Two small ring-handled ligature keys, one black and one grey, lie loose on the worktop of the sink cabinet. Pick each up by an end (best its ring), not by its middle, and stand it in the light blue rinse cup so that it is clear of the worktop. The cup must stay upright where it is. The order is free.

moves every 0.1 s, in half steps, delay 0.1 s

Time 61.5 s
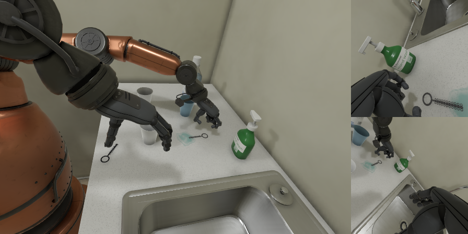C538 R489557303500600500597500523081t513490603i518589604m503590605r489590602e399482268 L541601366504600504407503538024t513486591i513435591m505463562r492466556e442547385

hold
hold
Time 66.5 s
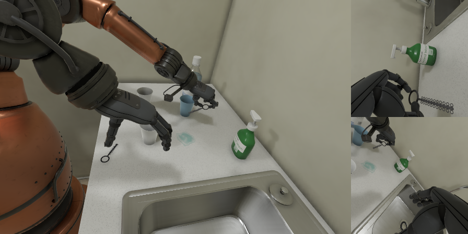C538 R489557303500600500597500523081t513490603i518589604m503590605r489590602e400482268 L538582376537587533411523539012t514479591i515445592m505463554r492465548e430514374

L487470532518500481500
L487468534518500481500
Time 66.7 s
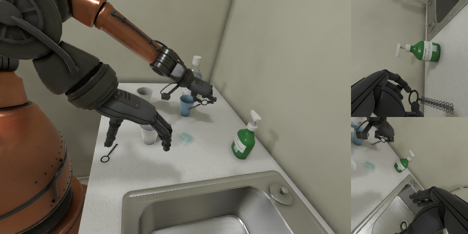C538 R489557303500600500597500523081t513490603i518589604m503590605r489590602e400482268 L537580378542583537412526540012t514479591i515445592m505463554r492465548e429513369

L486468538518500481500
L485470541520500481500
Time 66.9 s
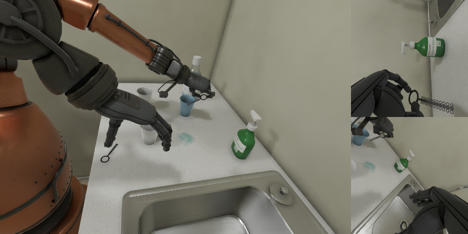C538 R489557303500600500597500523081t513490603i518589604m503590605r489590602e400482268 L536576382548577542414530542012t514479591i515445592m505463554r492465548e428513359

L483472543520498479500
L481476543518498479500e500532449
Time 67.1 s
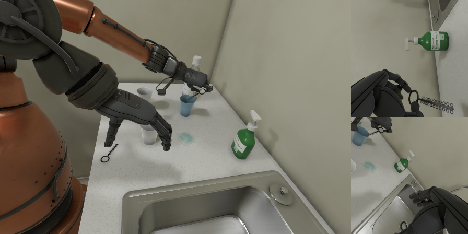C538 R489557303500600500597500523081t513490603i518589604m503590605r489590602e400482268 L535573387553570547417533545012t514479591i515445592m505463554r492465548e427515353

L483480543517500484500e504532464
L485486541513500487500e505526478
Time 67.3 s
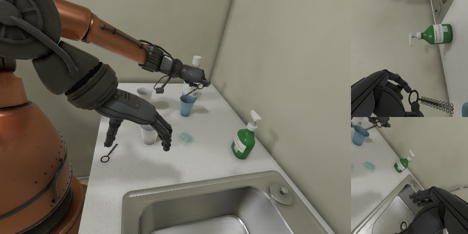C538 R489557303500600500597500523081t513490603i518589604m503590605r489590602e400482268 L533569393559561553420536547012t514479591i515445592m505463554r492465548e426519345

L487492534510500489500
L491496523
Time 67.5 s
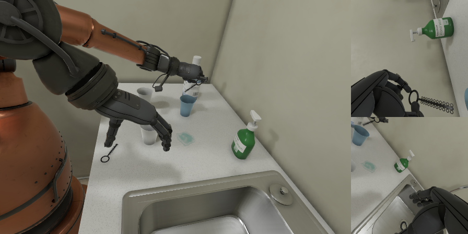C538 R489557303500600500597500523081t513490603i518589604m503590605r489590602e400482268 L532568396561558554421538548012t514479591i515445592m505463554r492465548e427521345

L495498514
hold
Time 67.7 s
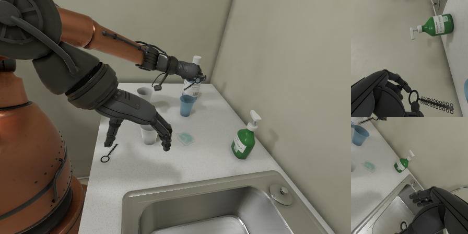C538 R489557303500600500597500523081t513490603i518589604m503590605r489590602e400482268 L531568398562556555422538549012t514479591i515445592m505463554r492465548e427522344

L499500502
hold
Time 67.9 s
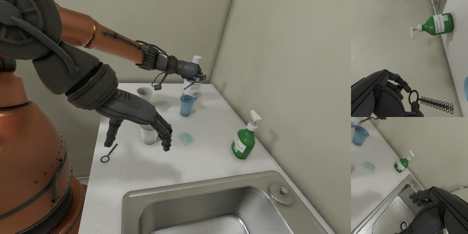C538 R489557303500600500597500523081t513490603i518589604m503590605r489590602e400482268 L531568399562556555422538549012t514479591i515445592m505463554r492465548e427521345

hold
L500504500503498495500
L498510499506496492500
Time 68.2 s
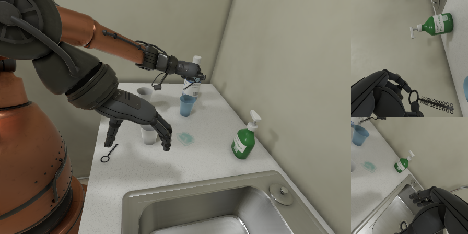C538 R489557303500600500597500523081t513490603i518589604m503590605r489590602e400482268 L531568399562556555422538549012t514479591i515445592m505463554r492465548e427521345

L497516497509492488500
L496518499512490483500
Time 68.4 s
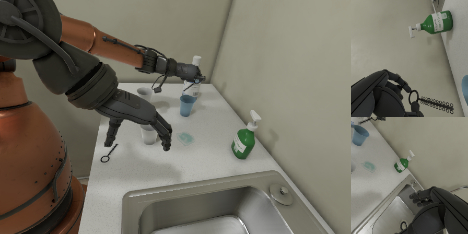C538 R489557303500600500597500523081t513490603i518589604m503590605r489590602e400482268 L531569399563552558422540548012t514479591i515445592m505463554r492465548e428524342

L498520499514488482500
L498522499512488483500
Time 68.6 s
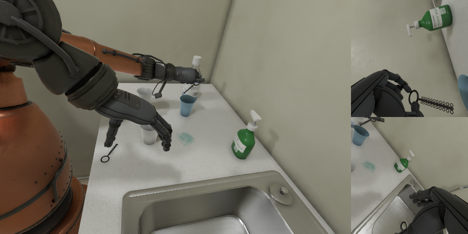C538 R489557303500600500597500523081t513490603i518589604m503590605r489590602e400482268 L530572399563543564423543547012t514479591i515445592m505463554r492465548e428535335

L498532499511490485500
L498542499508494490500
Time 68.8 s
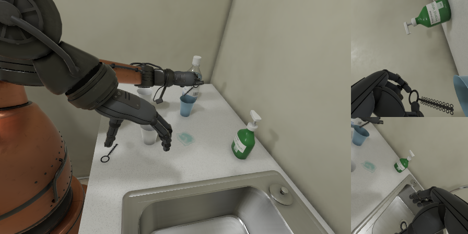C538 R489557303500600500597500523081t513490603i518589604m503590605r489590602e400482268 L530575399563537568424546545012t514479591i515445592m505463554r492465548e428544332

L498546500505498495500
L498546500
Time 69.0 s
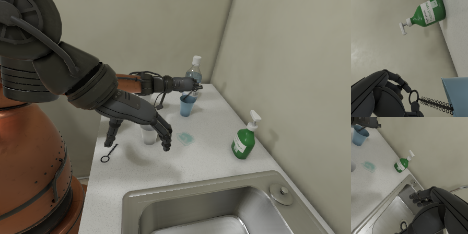C538 R489557303500600500597500523081t513490603i518589604m503590605r489590602e400482268 L530580398563534569424547546012t514479591i515445592m505463554r492465548e429550331

L500536500
L500522500e500524498
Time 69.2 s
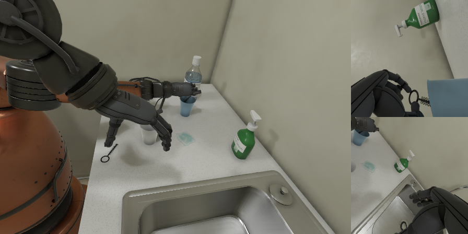C538 R489557303500600500597500523081t513490603i518589604m503590605r489590602e400482268 L530584399563534570424547546012t514479591i515445592m505463554r492465548e429554331

L500510500
hold
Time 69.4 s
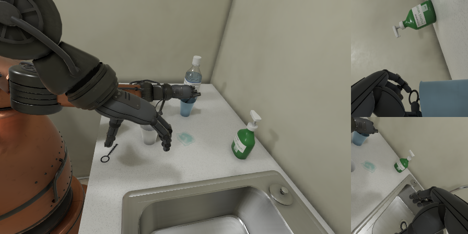C538 R489557303500600500597500523081t513490603i518589604m503590605r489590602e399482268 L530586399563534570424547546012t514479591i515445592m505463554r492465548e429555331

hold
hold
Lt500499499i501505497r500499500
